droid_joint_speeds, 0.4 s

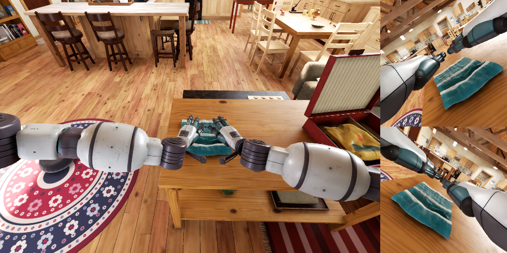R joints 72 56 -79 122 5 -56 79, 671 -148 853, 32 9 -94, 93 14 33, 35, tips 73 128 92, 37 177 119, 6 190 126. L joints 95 37 -106 117 5 -68 98, 677 -5 854, 33 -10 -94, -93 16 -34, 35, tips 73 -128 92, 37 -177 120, 6 -190 126. Torso joints 483. Base. Head 0 45. Camera 195 0 1449, 71 0 -71, 0 -100 0

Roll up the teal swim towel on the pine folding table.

[0.28, -0.15, -0.03, -0.34, 0.45, 0.07, -0.36, 0.70, 0.000, 0.000, 0.000, 0.000, 0.000, 0.000, 0.000, 0.000, 0.000, 0.19, -0.09, 0.02, -0.33, 0.41, 0.25, -0.29, 0.70, 0.000, 0.000, 0.000, 0.000, 0.000, 0.000, 0.000, 0.000, 0.000, 0.002, 0.000, 0.000, 0.000, 0.00, 0.00]
